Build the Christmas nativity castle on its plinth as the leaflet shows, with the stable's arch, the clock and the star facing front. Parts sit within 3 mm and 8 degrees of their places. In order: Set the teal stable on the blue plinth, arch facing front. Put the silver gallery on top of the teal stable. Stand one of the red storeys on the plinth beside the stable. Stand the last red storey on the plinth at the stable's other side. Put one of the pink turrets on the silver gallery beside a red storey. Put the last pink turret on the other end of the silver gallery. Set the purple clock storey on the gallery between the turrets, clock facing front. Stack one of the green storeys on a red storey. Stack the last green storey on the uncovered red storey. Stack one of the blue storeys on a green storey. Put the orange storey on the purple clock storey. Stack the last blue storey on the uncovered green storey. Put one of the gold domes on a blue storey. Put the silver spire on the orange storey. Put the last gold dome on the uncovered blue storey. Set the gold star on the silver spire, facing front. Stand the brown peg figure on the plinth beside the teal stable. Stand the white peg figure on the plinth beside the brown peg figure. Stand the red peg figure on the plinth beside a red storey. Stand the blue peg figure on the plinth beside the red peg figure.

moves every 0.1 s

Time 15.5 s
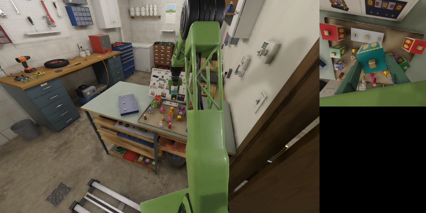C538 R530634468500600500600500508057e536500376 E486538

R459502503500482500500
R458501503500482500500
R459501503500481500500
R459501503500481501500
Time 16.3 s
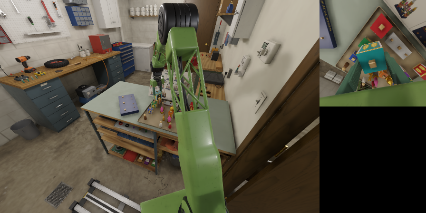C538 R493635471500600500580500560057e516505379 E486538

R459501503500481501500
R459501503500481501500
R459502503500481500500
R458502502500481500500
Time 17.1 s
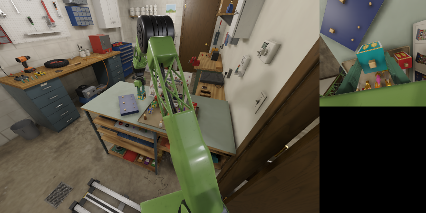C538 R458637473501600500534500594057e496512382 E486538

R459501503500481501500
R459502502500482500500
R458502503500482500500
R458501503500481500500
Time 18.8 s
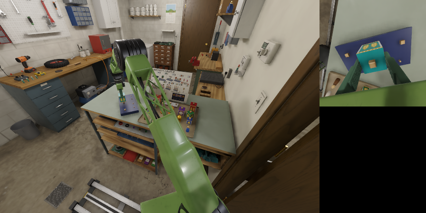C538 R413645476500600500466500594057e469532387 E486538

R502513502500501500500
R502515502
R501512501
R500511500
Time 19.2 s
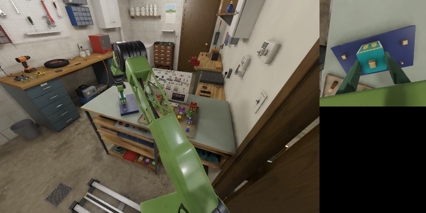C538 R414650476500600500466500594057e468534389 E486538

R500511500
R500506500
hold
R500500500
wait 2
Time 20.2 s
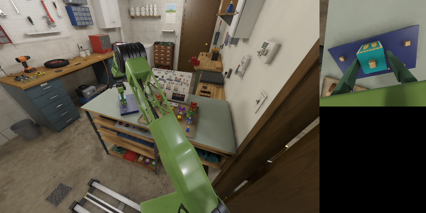C538 R414653476500600500466500594070e468535389 E486538

R501494500
R501484500
R507472500500502500500
R517463500500503500500
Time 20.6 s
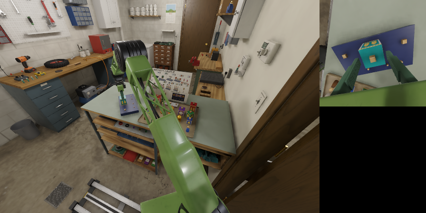C538 R415647476500600500467500595070e469532388 E486538

R530465501500505500497
R542476501500508500500
R550492501499509500500
R554501501500509500500
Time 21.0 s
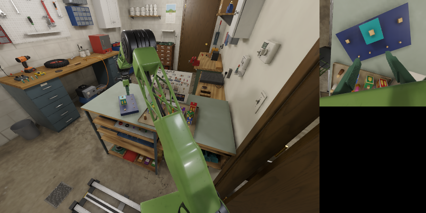C538 R432636477500600500477500597067e481522385 E486538

R553506501500510499500
R553508500500510499500
R553508501500509500500
R554507501500509500500
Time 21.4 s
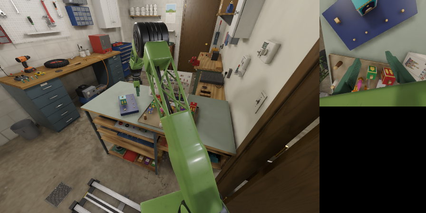C538 R455639477500600500492499600067e493517385 E486538

R553509501499510500500
R553509501500510500500
R554507501500510499500
R553507500500509499500
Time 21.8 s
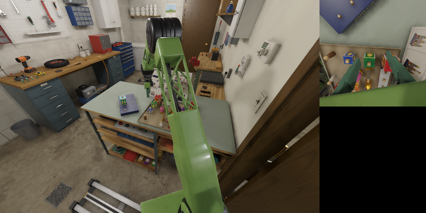C538 R478643478500600500507500600067e506514387 E486538

R553509501500509500500
R553508500500510500500
R553507501500510500500
R553508501500509499500
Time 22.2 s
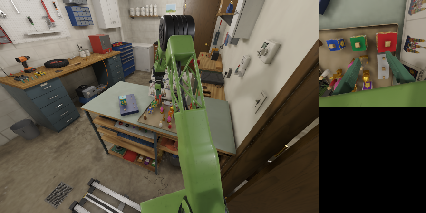C538 R501646478499600500521500598067e519512388 E486538

R553509500500509499500
R551510501500509500500
R544515501500508500500
R531524500500506500500
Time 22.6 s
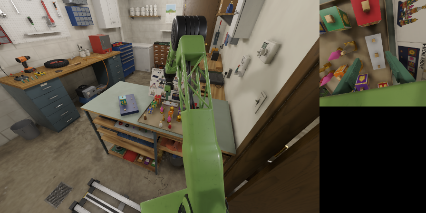C538 R523651478500600500534500594067e531513391 E486538

R517527500
R508524501500501499500
R502516500500501499500
hold
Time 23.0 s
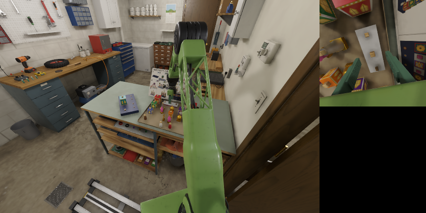C538 R528661478500600500537500593067e533517395 E486538

R500502500
R500500500
hold
hold
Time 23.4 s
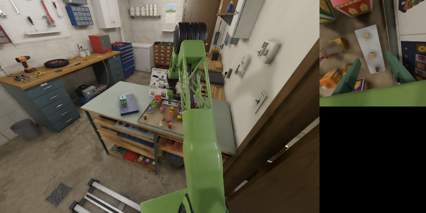C538 R528662478500600500537500593067e533518395 E486538

hold
hold
R500506500
R500513500
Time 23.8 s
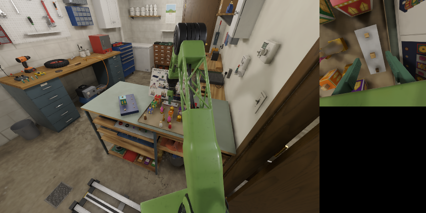C538 R527662478500600500537499593067e533518396 E486538

R500517500
R500516500
R500514501
R500513501
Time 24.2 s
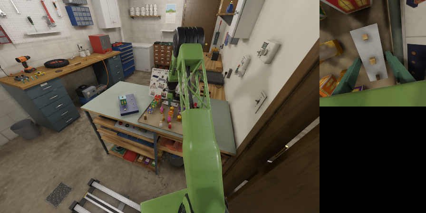C538 R527670478500600500537500593067e533522399 E486538

R500507500
hold
hold
R500500500500500500460
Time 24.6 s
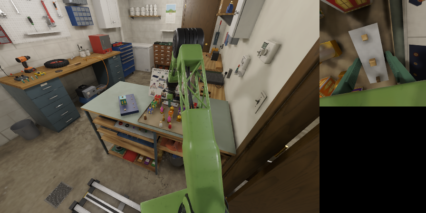C538 R527671478500600500537500593067e533523400 E486538

R500500500500500500460
R500500500500500500460
R500500500500500500460
R500500500500500500490
R500500500500500500490
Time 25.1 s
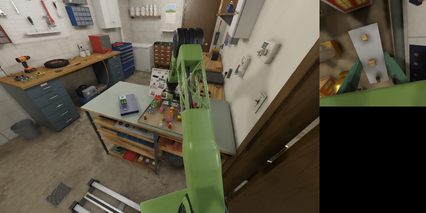C538 R527671478500600500537500593056e533523400 E486538

R500495500500500500490
R500487500
R500476500
R500467500
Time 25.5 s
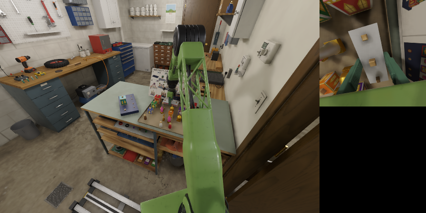C538 R527664478500600500537500593056e533520397 E486538

R500464500
R500467499
R500478500
R500489501
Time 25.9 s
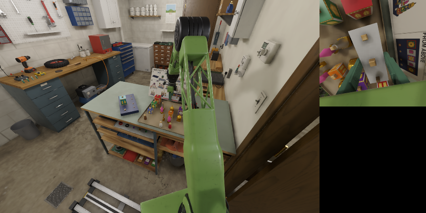C538 R527652478500600500537500593056e533513391 E486538

hold
R500501500
hold
hold
R496491500
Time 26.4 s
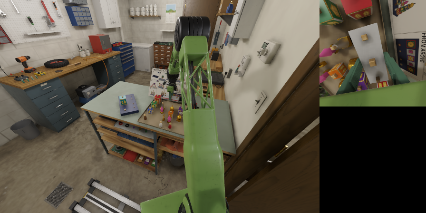C538 R527652478500600500537500593056e533513391 E486538

R489483500500502500500
R474483499500506500500
R459490499500509500500
R449494500500511500500
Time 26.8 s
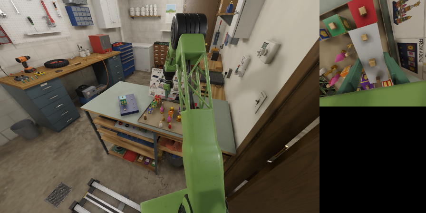C538 R517646478500600500544500590056e527511388 E486538

R448494500500511500500
R448495500500511501500
R448495499500511501500
R448495499500511500500
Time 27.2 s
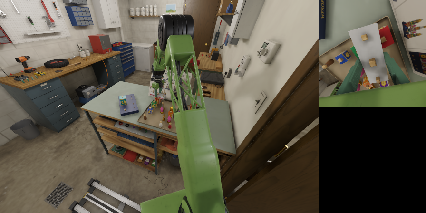C538 R494644478500600500558500581056e515512387 E486538

R448495499500511500500
R448495499500511501500
R448495500500511501500
R448495499500511500500
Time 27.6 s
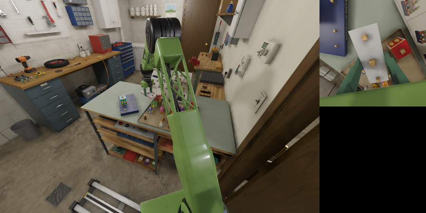C538 R474642477500600500570500572056e502514386 E486538

R447495499500511500500
R448494499500511500500
R448495500500511500500
R448496499500511501500
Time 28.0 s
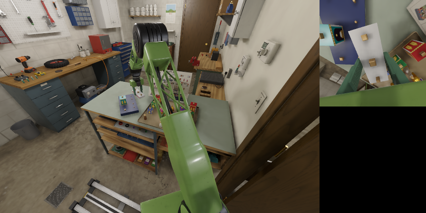C538 R452639477501600500581500559056e490519386 E486538

R448496499500511501500
R448495499500511500500
R448496500500511500500
R451499500500511500500
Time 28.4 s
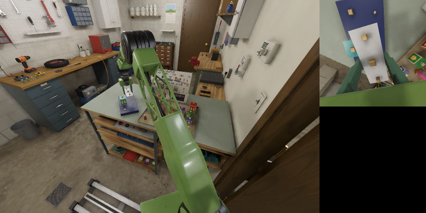C538 R429638477501600500590500544056e477525386 E486538

R457503499500510501500
R472511500500506501500
R489515500
R499511500
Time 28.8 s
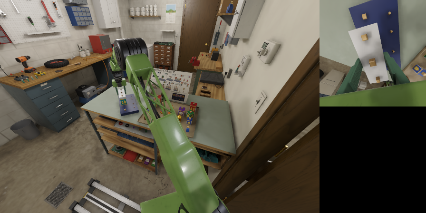C538 R414641476500600499594500534056e469531387 E486538

hold
R501499500501500500500
hold
R500500500
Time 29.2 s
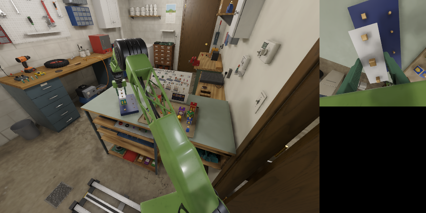C538 R414642476500600500594500534056e469531387 E486538

hold
hold
R500504500
R500507500
R500508500
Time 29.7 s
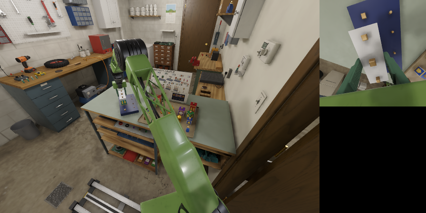C538 R414644476500600500594500534056e469532387 E486538

R500507500
R500508500
R500509500
hold
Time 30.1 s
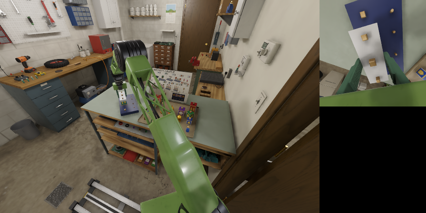C538 R414647476500600500594500534056e469533388 E486538

hold
hold
R500501500500500500512
hold
hold
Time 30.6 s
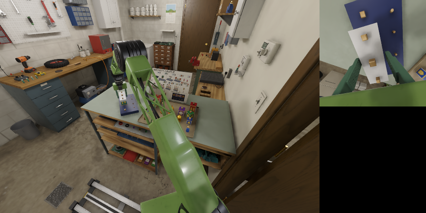C538 R414648476500600500594500534068e468533388 E486538

hold
R500495500
R501487500
R508477499500501500500
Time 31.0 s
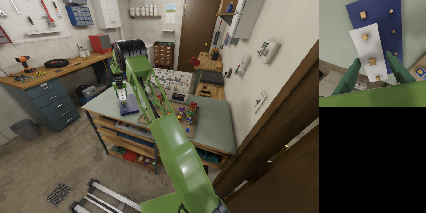C538 R414646476500600500594500534068e469532387 E486538

R518471498500502500500
R530475496500504500504
R540489495500505500500
R545502495499505500500
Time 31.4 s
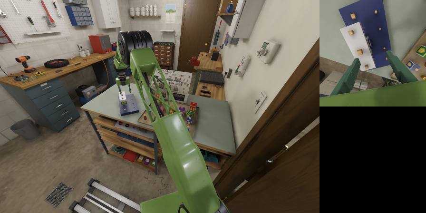C538 R426636475500600500596500529072e477523384 E486538

R547508495499506500500
R544512495500506500500
R540516496500505500500
R529518497500503499500
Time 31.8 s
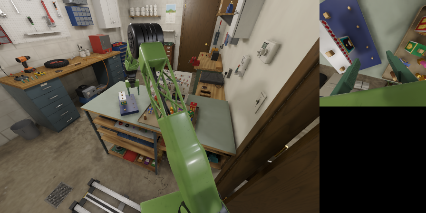C538 R443640473499600500598501521072e487518384 E486538

R516519499500502499500
R504514499
R501507500
hold
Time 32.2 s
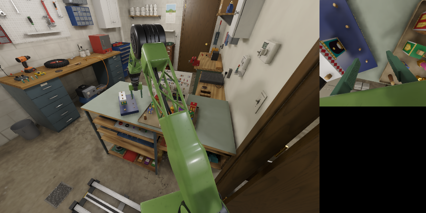C538 R449647473500600500598500519072e489519385 E486538

hold
hold
B500500495
B500500482
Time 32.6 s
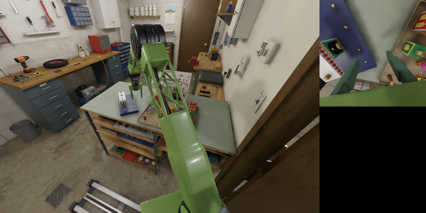C538 R449647473500600500598500519072e488519385 E486538

B500500466
B500500459
B500500466
B500500483
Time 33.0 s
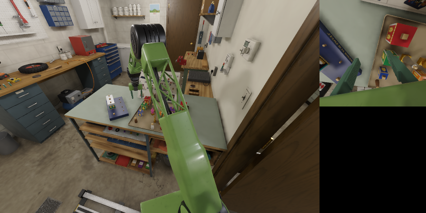C538 R449647473500600500598500519072e488519385 E486538

hold
hold
hold
hold
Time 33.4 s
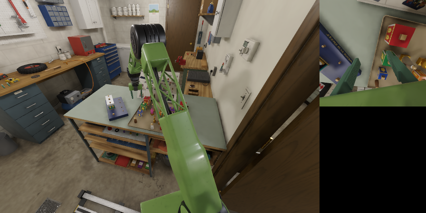C538 R449647473500600500598500519072e489519385 E486538

R510500499500501500500
R522499497500503500500
R536498496500504500500
R545498495500505500500
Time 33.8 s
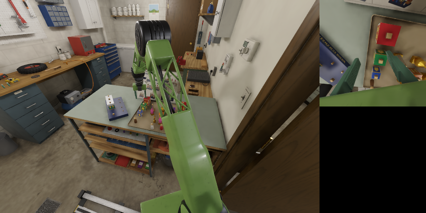C538 R460646471500600500599500515072e494516385 E486538

R550498495500506500500
R552497494500507500500
R552498494500507500500
R552497494500506500500
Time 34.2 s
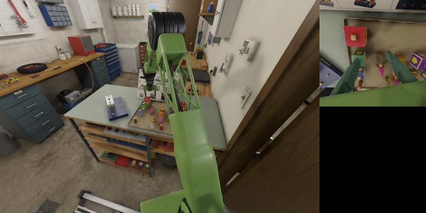C538 R483645469500600500600500505072e507510383 E486538

R552497494500506500500
R552498494500506499500
R552498495500506499500
R552497494500507500500
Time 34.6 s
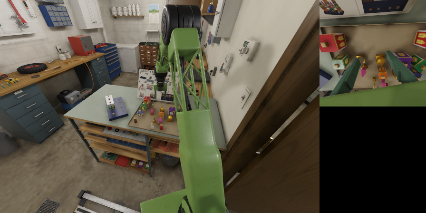C538 R505644467500600501600500495072e520505381 E486538

R552498494499507500500
R552497494499506500500
R552497495500506499500
R552498494500507499500
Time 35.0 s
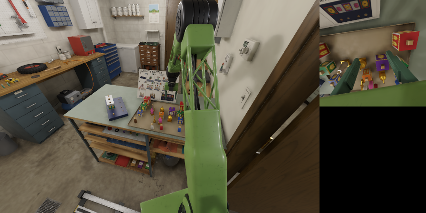C538 R525643464500600500599500487072e532502379 E486538

R551498494500507500500
R552499495500506500500
R550501495500506500500
R543505495500505499500
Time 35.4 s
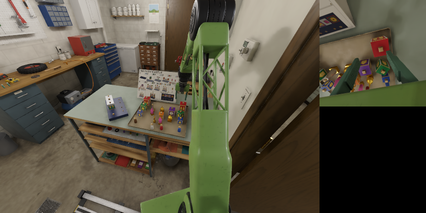C538 R550643462499600500597501476072e545501377 E486538

R527512496500503499500
R510516498
R501512501
R500504500
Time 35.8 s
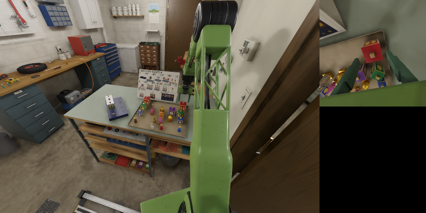C538 R554648461500600500597500474072e549503380 E486538

hold
hold
hold
R500508500
R500516500
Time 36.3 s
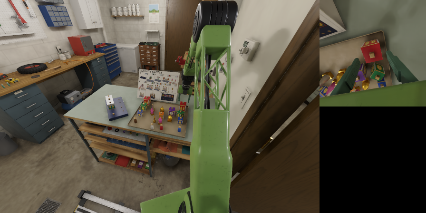C538 R554649461500600500597500474072e549503381 E486538

R500522501
R499522500
R499522500
R500522500
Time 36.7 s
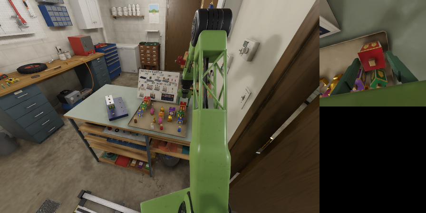C538 R554659461500600500597500474072e549508386 E486538

R500519500
R500516500
R500510500
hold
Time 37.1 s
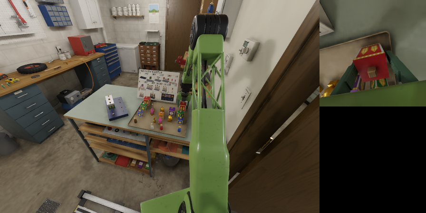C538 R554666461500600500597500474072e549512390 E486538

hold
R500499500500500500460
R500500500500500500460
R500500500500500500460
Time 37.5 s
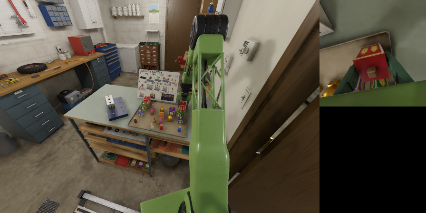C538 R554666461500600500597500474057e549512390 E486538

R500500500500500500460
R500498500500500500490
R500490500500500500490
R500479500500500500490
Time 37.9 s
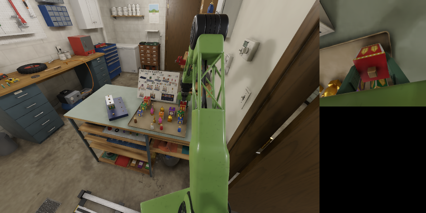C538 R554664461500600500597500474055e549511388 E486538

R500466500
R500458500
R500459500
R500467500
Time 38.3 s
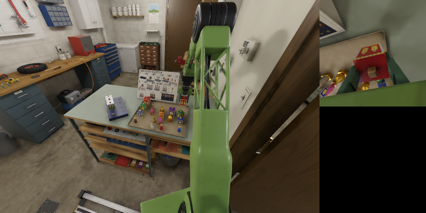C538 R554648461500600500597500474055e549503380 E486538

R500482501
R500494500
hold
hold
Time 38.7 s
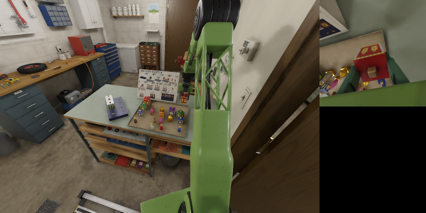C538 R554643461500600500597500474055e549501377 E486538

B500500501
B500500511
B500500528
B500500541
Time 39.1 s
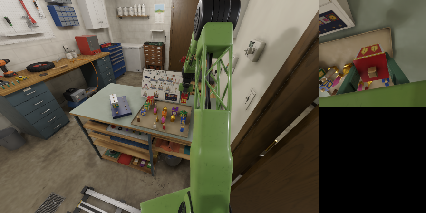C538 R554644461500600500597500474055e551501377 E486538

B500500541
B500500529
hold
hold
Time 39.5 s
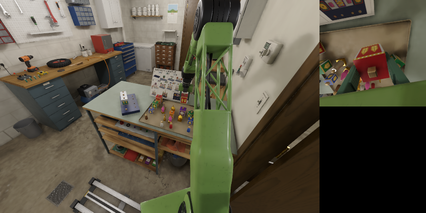C538 R554644461500600500597500474055e548501377 E486538

hold
hold
hold
R490498505500498500500
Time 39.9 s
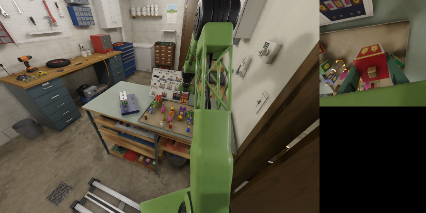C538 R554643461500600500597500475055e548501377 E486538

R478497511500497500500
R465496518500495500500
R457494523500493500500
R452494525500493500500
